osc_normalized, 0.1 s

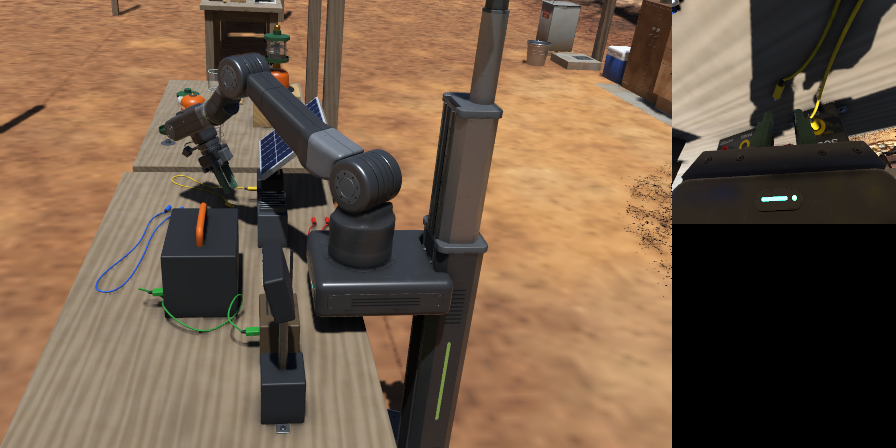R 368 -550 63, -43 19 -88, -41 -91 1, 30. Base. Camera 306 1271 864, -13 -88 -45, -99 12 6

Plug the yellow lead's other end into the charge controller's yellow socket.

[0.005, 0.008, -0.024, -0.002, 0.002, -0.036, 0.45, 0.000, 0.000, 0.000]
